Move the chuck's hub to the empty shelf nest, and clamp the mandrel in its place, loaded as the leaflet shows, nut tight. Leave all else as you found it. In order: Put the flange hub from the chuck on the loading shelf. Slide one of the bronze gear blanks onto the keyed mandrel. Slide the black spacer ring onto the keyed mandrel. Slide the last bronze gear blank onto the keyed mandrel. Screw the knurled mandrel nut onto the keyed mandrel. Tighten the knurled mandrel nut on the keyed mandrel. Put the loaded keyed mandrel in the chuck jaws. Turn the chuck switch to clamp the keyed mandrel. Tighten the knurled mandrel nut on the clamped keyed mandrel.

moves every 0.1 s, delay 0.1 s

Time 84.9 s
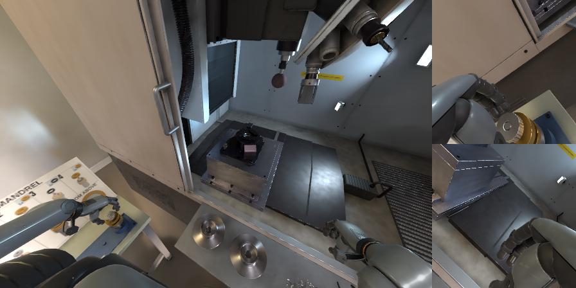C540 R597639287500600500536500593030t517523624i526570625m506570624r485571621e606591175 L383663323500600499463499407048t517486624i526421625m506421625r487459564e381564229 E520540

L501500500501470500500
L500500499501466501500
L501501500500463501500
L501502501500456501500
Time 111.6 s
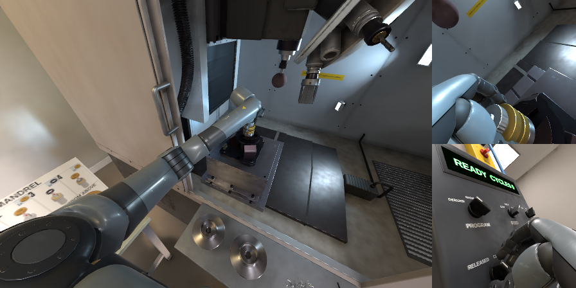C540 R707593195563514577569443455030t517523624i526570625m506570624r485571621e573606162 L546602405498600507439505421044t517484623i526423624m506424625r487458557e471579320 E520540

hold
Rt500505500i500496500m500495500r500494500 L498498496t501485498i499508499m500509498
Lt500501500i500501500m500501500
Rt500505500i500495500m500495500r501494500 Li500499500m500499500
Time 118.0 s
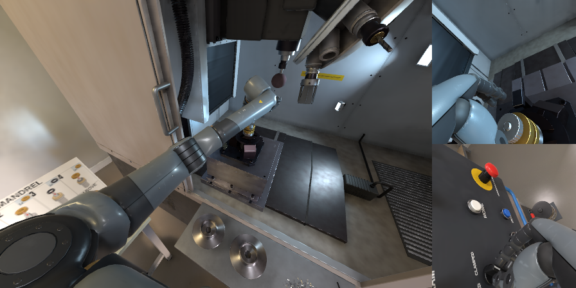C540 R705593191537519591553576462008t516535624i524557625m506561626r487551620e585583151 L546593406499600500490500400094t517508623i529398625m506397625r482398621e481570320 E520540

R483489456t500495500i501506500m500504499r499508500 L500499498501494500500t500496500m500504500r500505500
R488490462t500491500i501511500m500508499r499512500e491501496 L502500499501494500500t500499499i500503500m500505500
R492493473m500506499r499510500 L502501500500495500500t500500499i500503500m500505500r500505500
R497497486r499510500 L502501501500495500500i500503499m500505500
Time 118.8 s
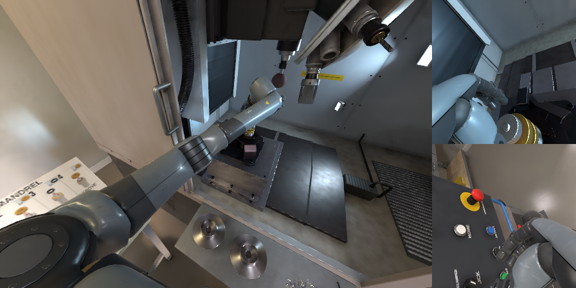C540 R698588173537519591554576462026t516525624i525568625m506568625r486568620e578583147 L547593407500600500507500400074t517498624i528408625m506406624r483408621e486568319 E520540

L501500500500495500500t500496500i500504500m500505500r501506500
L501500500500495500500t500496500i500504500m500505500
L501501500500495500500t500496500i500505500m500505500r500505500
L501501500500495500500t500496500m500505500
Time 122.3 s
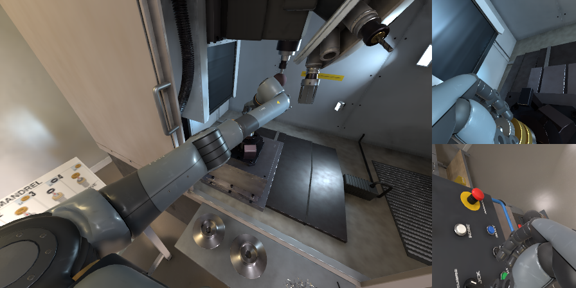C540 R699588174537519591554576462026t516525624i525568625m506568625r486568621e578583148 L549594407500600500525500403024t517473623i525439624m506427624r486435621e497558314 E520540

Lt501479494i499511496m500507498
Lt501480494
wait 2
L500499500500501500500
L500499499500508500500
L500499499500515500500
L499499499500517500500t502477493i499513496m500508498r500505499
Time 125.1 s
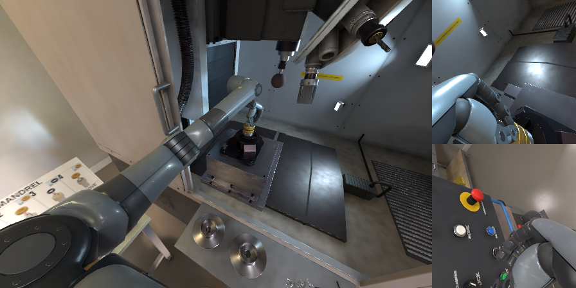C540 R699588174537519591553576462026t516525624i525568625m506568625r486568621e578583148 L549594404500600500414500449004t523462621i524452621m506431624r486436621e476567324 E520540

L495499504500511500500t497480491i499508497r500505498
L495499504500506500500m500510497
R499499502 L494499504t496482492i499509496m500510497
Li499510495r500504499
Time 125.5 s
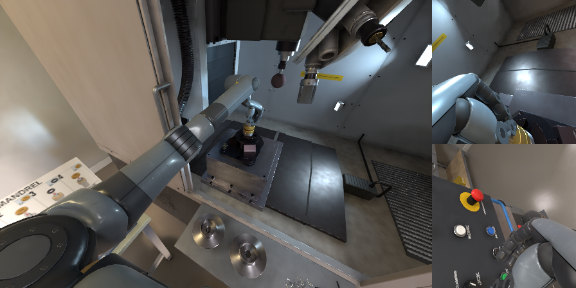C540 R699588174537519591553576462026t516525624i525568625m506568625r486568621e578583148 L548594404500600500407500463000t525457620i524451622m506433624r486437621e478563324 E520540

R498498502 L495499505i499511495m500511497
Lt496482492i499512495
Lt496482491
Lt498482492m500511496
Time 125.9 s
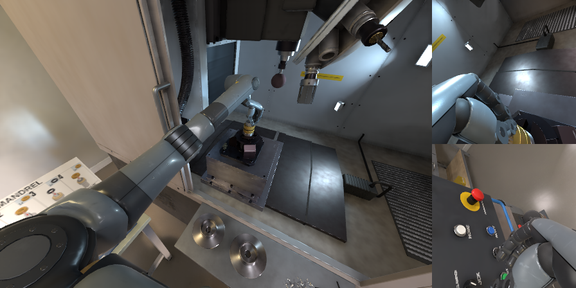C540 R699588174537519591553576462026t516525624i525568625m506568625r486568621e578583148 L548594404500600500407500464000t525457620i524451623m506433625r486437621e478563324 E520540

R498498501 Lt497493497i500502498m500506498r500499499
L495500504t494512502i502483502m500495499r499492500
R498499501 Lt492527503i503472502m500492500r499486500
Lt491530503i503472502m500490500r499487500
Lt490531501m500490500r499491500
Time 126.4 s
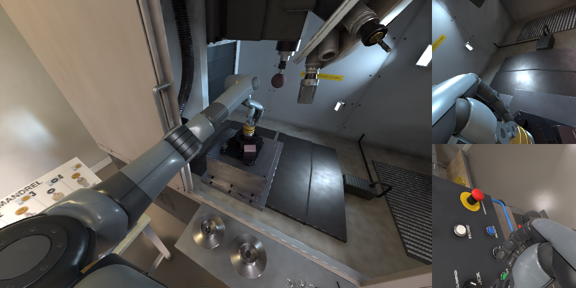C540 R699588174537519591553576462026t516525624i525568625m506568625r486568621e578583148 L549594404501600500407501463012t524462621i525438624m506429624r485430621e478563324 E520540

Lt490525499m500495500
Lt498506500
L501499500500498500500t501496501
R501501498 L503499500500484501500t503492501
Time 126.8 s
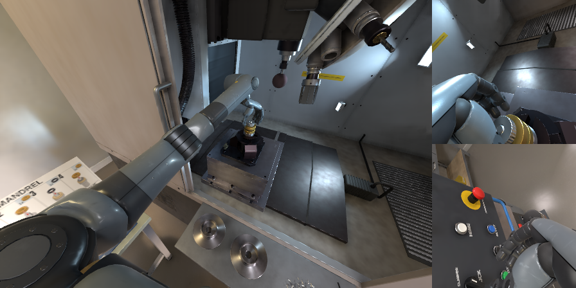C540 R699588174537519591554575462026t516525624i525568625m506568625r486568621e579583147 L548594404500600500407500463056t514494623i526421624m506421625r485421621e479563323 E520540

L503500502500470501500
R499499499 L501501503500464500500
L501500503500462500500
L501500503500462500500
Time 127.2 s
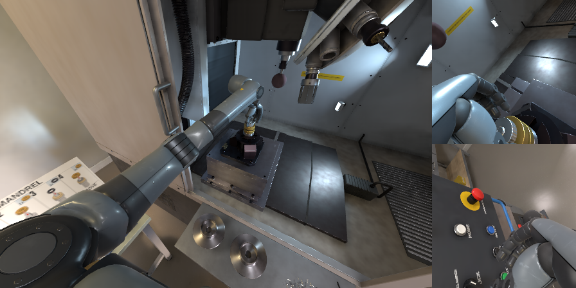C540 R699588173537519591554576462026t516525624i525568625m506568625r486568621e578583148 L548594405500600500433500426049t517486624i526421624m506421625r485421621e477571322 E520540

R501500501 L501500503500462500500
L502501502500462500500
L502500502500463501500
R500500500 L501500502500466501500
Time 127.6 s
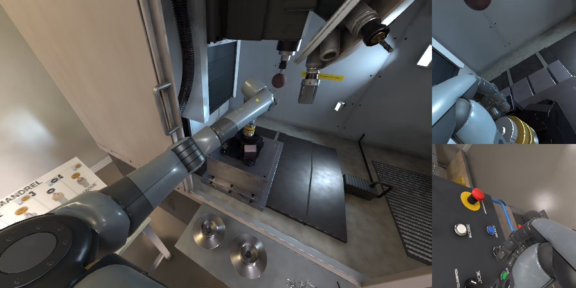C540 R699588174537519591554576462026t516525624i525568625m506568625r486568621e578583148 L549594407501600500478500403048t517486624i526421624m506421625r485421621e482570320 E520540

L502501501500469501500e534470489
L501501501500477501500t500495500i500505500m500505500r500505500
L499498501501489501500
Lm500505500r500505500
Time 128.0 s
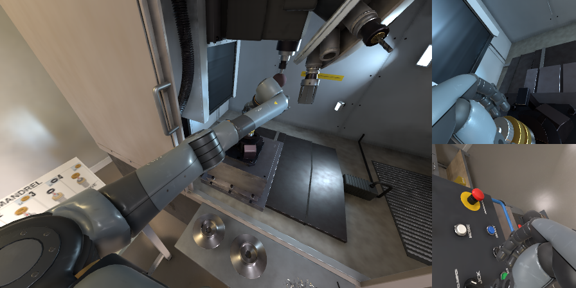C540 R699588174537519591554576462026t516525624i525568625m506568625r486568621e578583148 L549594407500600500523500403047t517485624i526422625m506422625r485422621e496559315 E520540

Lt500496500i500505500m500505500r500505500
L499500501500500500500t500496500m500501500r500505500
Lt500496500i500504500m500499500r500505500
Lt500496500i500504500m500498500r500505500
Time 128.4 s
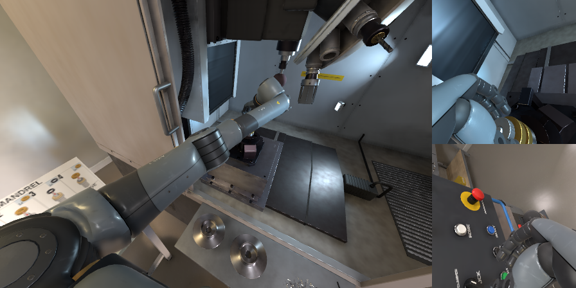C540 R699588174537519591554576462026t516525624i525568625m506568625r486568621e579583147 L549594408500600500525500403036t517480624i526428625m506427625r485429621e497558314 E520540

Lt500496500i500504500r500505500
Lt500496500i500504500r500505500
L499500500t500495500i500504500r500505500
Lt499500500i500504500r500500499
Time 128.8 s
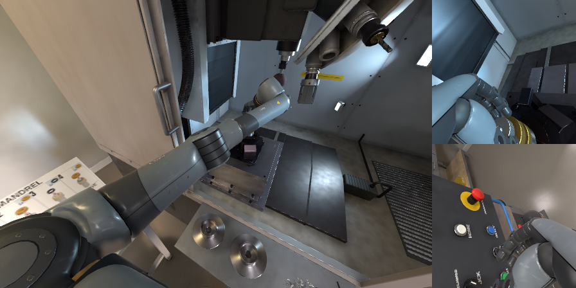C540 R699588174537519591554576462026t516525624i525568625m506568625r486568621e578583148 L549594408500600500525500403030t517476624i525433625m506425625r486434621e497558314 E520540

Lt500501500i500504500r500499500
Li500505500
Lt500493498i500502499m500502499r500501500
Lt501481495i499508497m500505498r500503499
Lt501480495i499508497m500506499
Lt501484496m500504499
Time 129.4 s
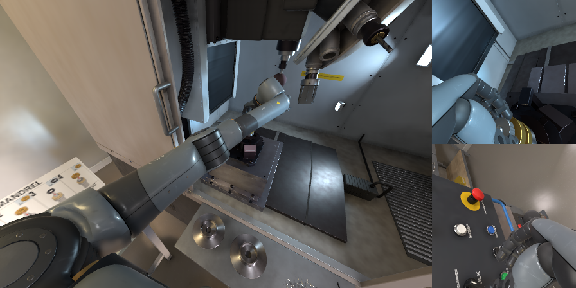C540 R699588174537519591554576462026t516525624i525568625m506568625r486568621e578583148 L549594407500600500525500403026t517474623i525437624m506426624r486434621e497558314 E520540

Lt501482495i499509497m500505499r500503499
Lt501479494i499511497m500506499
Lm500506498
L500500500500504500500t502477493i499511496m500507498
L500500499500512500500i499512496
L499499499500517499500t502476492m500508498r500504499
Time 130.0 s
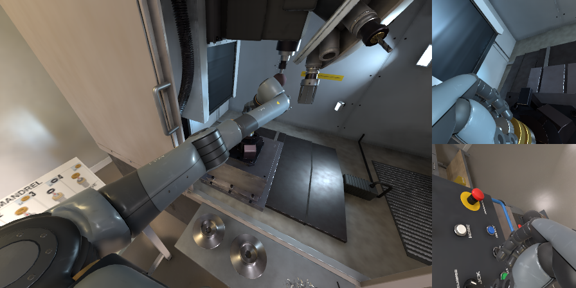C540 R699588174537519591554576462026t516525624i525568625m506568625r486568621e578583148 L549594407500600500523500403023t517472623i525438624m506427624r486434621e496559315 E520540

L498499499500518499500t501475491i499512496m500510498r500505499
L498499499500518500500t500472489i499512495m500511497
L499499499500518500500i499513495r500504499e481508507
L498499499500519500500r500505499
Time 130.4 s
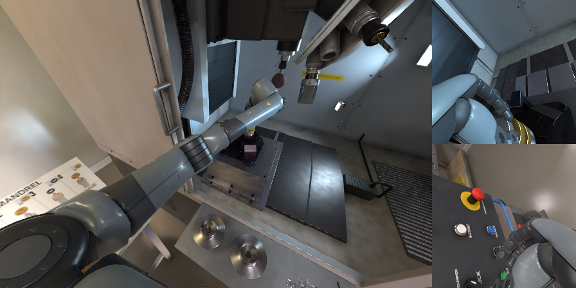C540 R699588174537519591554576462026t516525624i525568625m506568625r486568621e578583148 L550594406500600500494500400018t521469623i525441623m506427624r486435621e484568320 E520540

L498498499500519500500t497475490i499511496m500511497
L498498499499519500500
L499498499499519500500t497475490i499513495m500508498
L499498498500519499500
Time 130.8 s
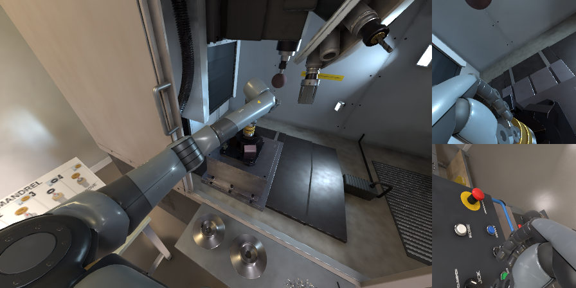C540 R699588174537519591554576462026t516525624i525568625m506568625r486568621e578583147 L549594406499600500470500404016t525467622i525440624m506429624r486438620e480570321 E520540

L499498498500519499500
L500498498500518500500
L499498498500518500500t493477490i499518494m500509497r500503499
L496499499500516500500t495484493m500509498r500503499
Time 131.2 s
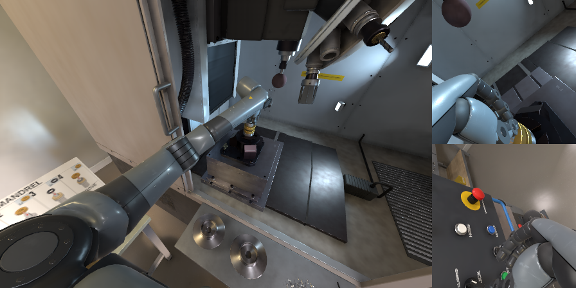C540 R699588174537519591553576462026t516525624i525568625m506568625r486568621e578583147 L549594405500600500444500417002t526456619i524445622m506431624r486437621e475571322 E520540

L495499499500515500500i499512496
L495499499500514500500t495485493i499513495m500509498r500503499
R499499501 L495499500500513500500t495485493i499514495
L494499500500514501500i499515494m500509497
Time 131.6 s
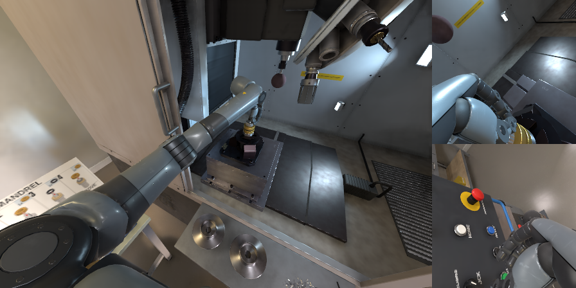C540 R699588174537519591554576462026t516525624i525568625m506568625r486568621e578583147 L549594405501600501428501430000t527454619i524444623m506433624r486438620e474570323 E520540

L493499500500514501500t495484492
L492499500499513500500i499516493m500508497
L491499501499513500500
L491499501500512500500m500507498
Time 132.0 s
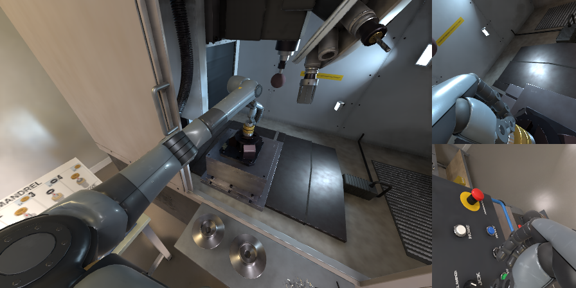C540 R699589174537519591553576462026t516525624i525568625m506568625r486568621e578583148 L549594404500600500414501449000t525452619i524443624m506436623r486439620e475566324 E520540

L491499501500511501500i499517493r500502500
L491498501500508501500
L491498502500504500500i498518493m500507498
Lt496486493r500502499
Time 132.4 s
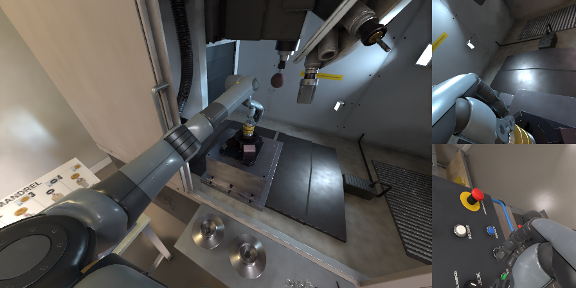C540 R699589174537519591553576462026t516525624i525568625m506568625r486568621e577583148 L549595404500600500407500462000t525451618i524442624m506437623r486441620e477563324 E520540

Li498519493
hold
Lt495490495i499516494m500505498r500500501
Lt494508502i500501498m500496500r499492501
Lt492527505i501486500m500487501r499485501
L491499502t492535505i502480500m500489501r498481500
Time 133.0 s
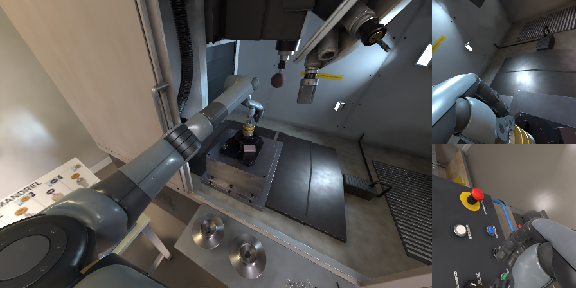C540 R699589174537519591553576462026t516525624i525568625m506568625r486568621e577583148 L549594404501600500407501464000t525451619i525440625m506435624r486437621e477562324 E520540

Lt491539505i502484500m500487501
R496497500 L490502504t489542503i501489500r499492500
Lt490532499m500495500
R499499502 Lt498506500
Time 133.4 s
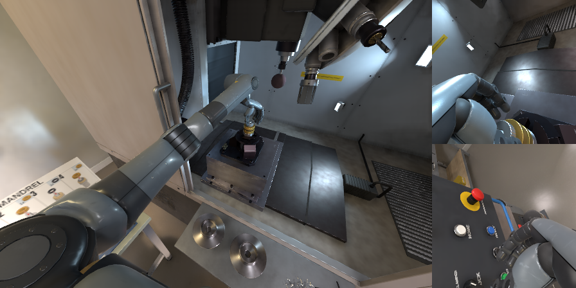C540 R699588174537519591554576463026t516525624i525568625m506568625r486568621e578583149 L548594405500600501407501463047t517486624i526423625m506422625r485421621e478562325 E520540

R501501498 L504501499t502493501
R501502495 L505499497t503488501
Lt502492500
R499499499
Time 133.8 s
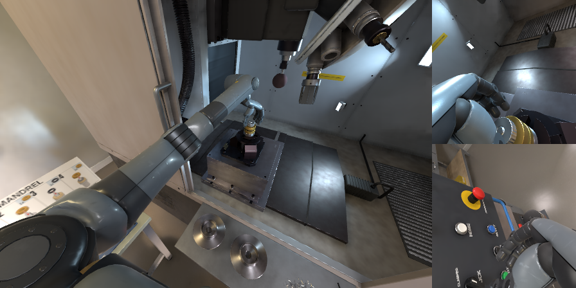C540 R698588173537519591554576462026t516525624i525568625m506568625r486568621e578583147 L548594404500600500407500463054t516490624i527420625m506420625r484420621e478562324 E520540

R499498502
L498501501
R501500503 L498501502500491500500
L499500502499476501500
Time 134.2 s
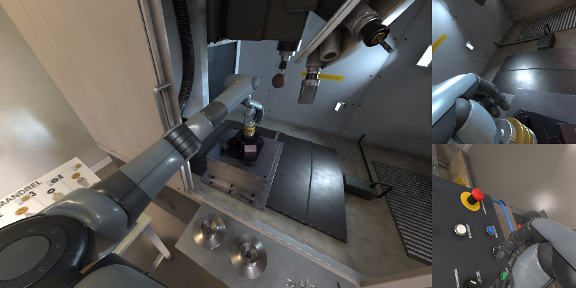C540 R699588173537519591554576462026t516525624i525568625m506568625r486568621e579583147 L548594404500600500407501463050t517487624i527420625m506420625r484420621e478562324 E520540

L500500502500466501500
L501500503501463500500
L501501503500462500500
L501501503500462500500
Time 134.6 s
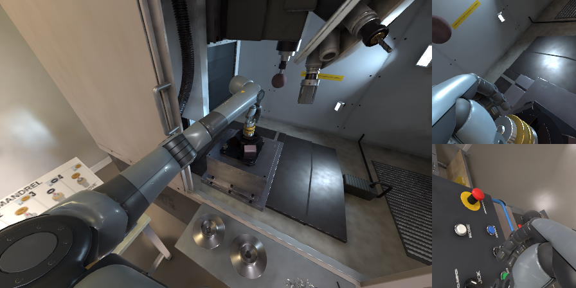C540 R699588174537519591554576462026t516525624i525568625m506568625r486568621e579583148 L548594406500600500433500426050t517487623i527420625m506420625r484420621e475570323 E520540

L502501503500462500500
L502501502500462500500
L502500502500463501500
L502501502500465501500
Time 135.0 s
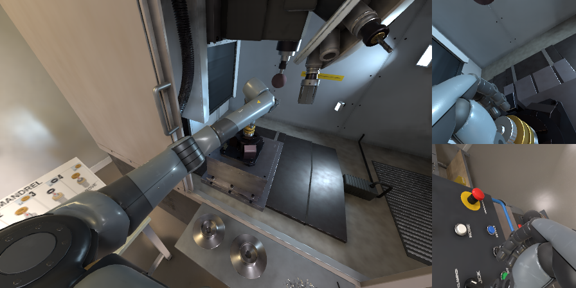C540 R699588174537519591554576462026t516525624i525568625m506568625r486568621e578583148 L549595407501600500485500401050t517487623i527420625m506420625r484420621e482570320 E520540

L501501501500471501500t500496500i500505500m500505500r500504500e534470487
L500500500500485501500r500505500
L498498501t500496500i499506500m500505500
Lt500496500i499506500m500505500r500505500
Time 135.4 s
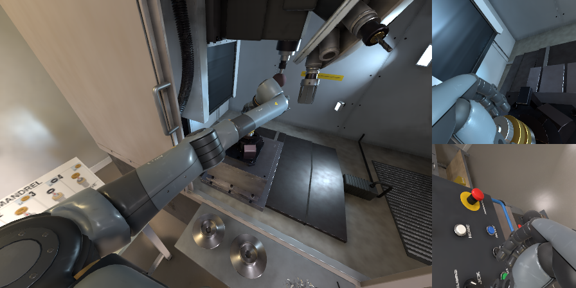C540 R699588174537519591553576462026t516525624i525568625m506568625r486568621e578583148 L549595408500600500525500403044t517484624i526423625m506423625r485423621e494559316 E520540

L498500501500500500500t500496500i499506500m500505500r500505500
Lt500496500i499506500m500505500r500505500
Lt500496500i499507500m500505500r500505500
L501500499t500501500i499507500m500501500r500505500
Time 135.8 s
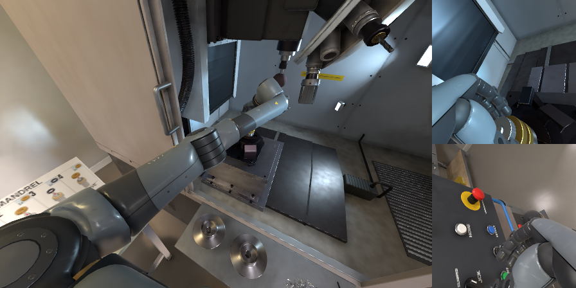C540 R699588174537519591554576462026t516525624i525568625m506568625r486568621e579583148 L549595408500600500525500403035t517480624i526430625m506428625r485428621e495559315 E520540

Li499507499m500500499r500505500
Li499507499r500505500
Lt501490499i500506498m500505499r501507500
Lt502478495i499512496m500508498
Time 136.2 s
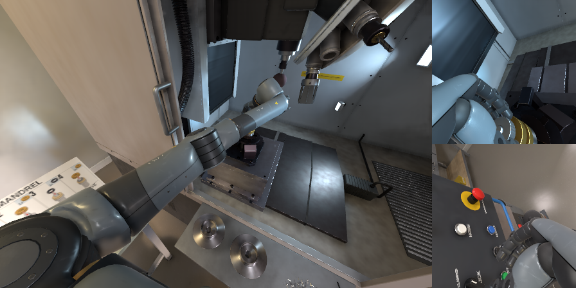C540 R699588174537519591554576462026t516525624i525568625m506568625r486568621e579583147 L549595408500600500525500403032t517481624i525437625m506428624r486435621e495559315 E520540

Lt503468490i499517493m500511497
Li499517493r500505498
Lt502471490i498518493m500512496r500506498
hold
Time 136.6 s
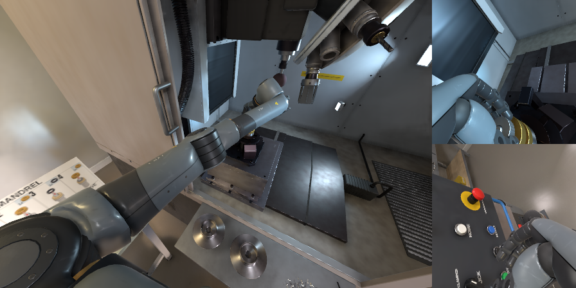C540 R699588174537519591554576462026t516525624i525568625m506568625r486568621e578583147 L549595408500600500525500403025t517476623i525438624m506429625r486438621e495559315 E520540

hold
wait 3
L500499498500508500500
L500499498500515500500
L500499498500518499500
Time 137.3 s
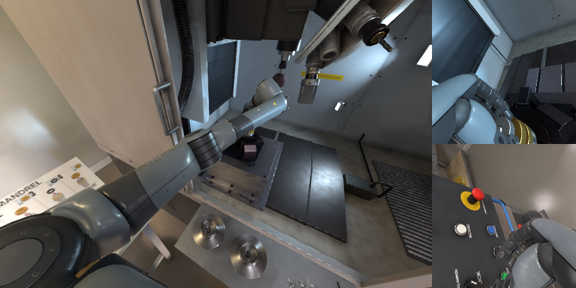C540 R699588174537519591554576462026t516525624i525568625m506568625r486568621e578583148 L549595407500600500517500402025t519475623i525438625m506430625r486439621e492561317 E520540

L500499497500519500500
L500498497500519500500t497472491i498519493
L499498497500518500500
L498498497500519500500
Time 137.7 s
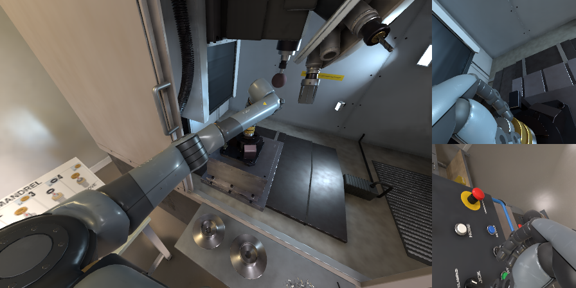C540 R699588174537519591554576462026t516525624i525568625m506568625r486568621e578583147 L549595406500600500487500401021t522473623i525441624m506430625r486440621e482568320 E520540

L498498497500519499500t494476492i499516494m500513496r500504498
L498498497500519499500t492477491
L498498497500519500500t496476491i499516494m500511497r500503499
L498498497500519500500
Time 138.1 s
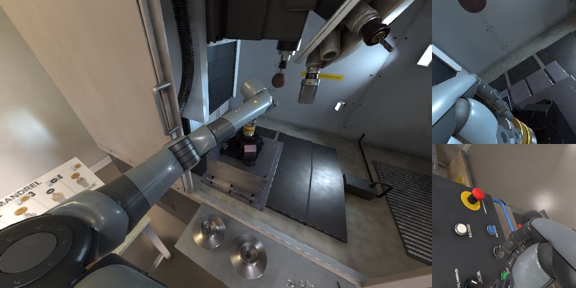C540 R699588174537519591554576462026t516525624i525568625m506568625r486568621e578583147 L549595406500600501464501407019t526470622i525440625m506430624r486441620e477570321 E520540

L498498497499517500500
L498498498499511500500
hold
hold
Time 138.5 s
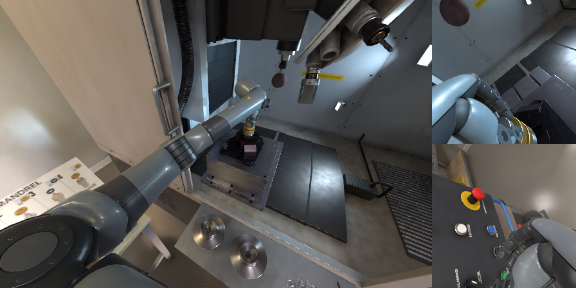C540 R699588174537519591554576462026t516525624i525568625m506568625r486568621e578583147 L549595406500600500447500415017t528468622i525439625m506431625r486442620e475571322 E520540

L498498498500507500500
L498498497500513500500
L498498497500515500500
L498498497500514500500
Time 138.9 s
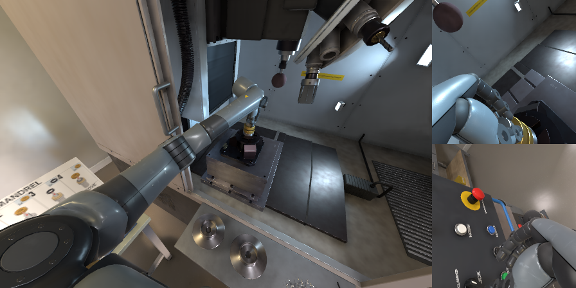C540 R699588174537519591554576462026t516525624i525568625m506568625r486568621e578583147 L548595405500600501436501423016t529468622i525439625m506431625r487443620e473570323 E520540

L498498497499509500500
hold
hold
hold
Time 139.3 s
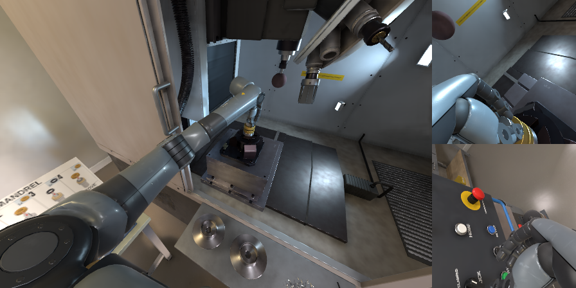C540 R699588174537519591554576462026t516525624i525568625m506568625r486568621e578583147 L548595405501600500431501427015t530467621i525438625m506431625r487444620e473570323 E520540

Lt493482493i499517493m500509497r500499500
Lt492490497i499509496m500504498r499494501
Lt491506501i501494499m500496499r499488501
Lt490518502i501486500m500491500r498477501
